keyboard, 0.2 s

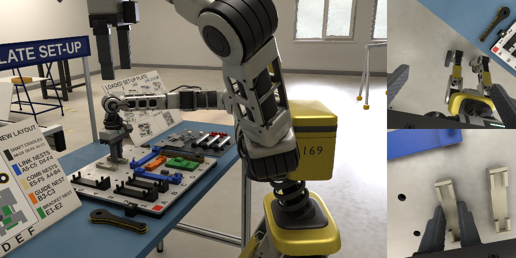R -301 501 1204, 0 100 0, -46 0 -89, 17. L -143 90 649, 0 100 0, 6 0 100, 110. Base. Camera 1403, -1 31 95, 100 4 0

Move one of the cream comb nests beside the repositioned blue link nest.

R> d2 r17 w2 e3 x8
